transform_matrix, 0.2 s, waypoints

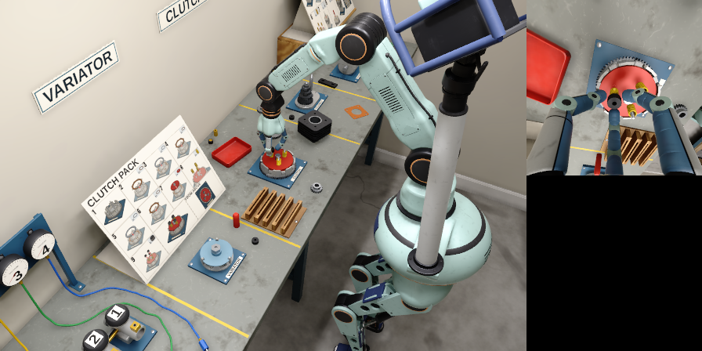R 479 -41 86, -1 -2 -100, -97 23 0, 27, tips 0 -21 147, 19 11 147, -18 11 147. Base. Camera -38 999 1111, 33 -63 -71, -88 -47 0
matrix: -0.234 -0.972 -0.008 0.479 -0.972 0.234 -0.016 -0.041 0.018 0.004 -1.000 0.086; gripper: 0.027; thumb: 0.000 -0.021 0.147; index: 0.019 0.011 0.147; middle: -0.018 0.011 0.147
base: 0.000 0.000 0.000

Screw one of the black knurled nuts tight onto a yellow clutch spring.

matrix: -0.328 -0.945 -0.010 0.479 -0.944 0.328 -0.015 -0.042 0.018 0.004 -1.000 0.085; gripper: 0.016; thumb: 0.000 -0.016 0.147; index: 0.014 0.008 0.147; middle: -0.013 0.008 0.147
